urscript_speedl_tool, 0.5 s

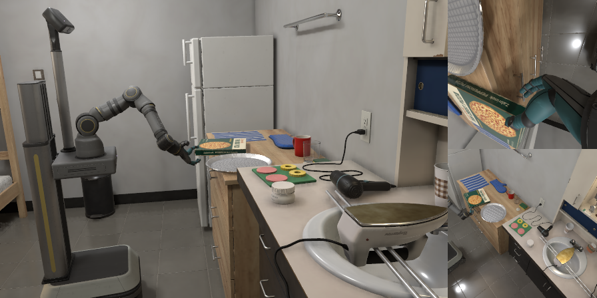R -148 474 1834, 66 -6 75, 4 100 4, 55, tips 13 6 104, 18 73 105, 3 73 105. Base. Camera 493, -1 24 97, 100 3 0

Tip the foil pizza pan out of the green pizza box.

speedl(in_tool([0.002, 0.000, 0.015, 0.00, -0.03, 0.02]), a=5)
rq_move(81)
set_thumb([0.000, 0.000, 0.000])
set_index([0.000, 0.000, 0.000])
set_middle([0.000, 0.000, 0.000])
set_base([0.000, 0.000, 0.000])
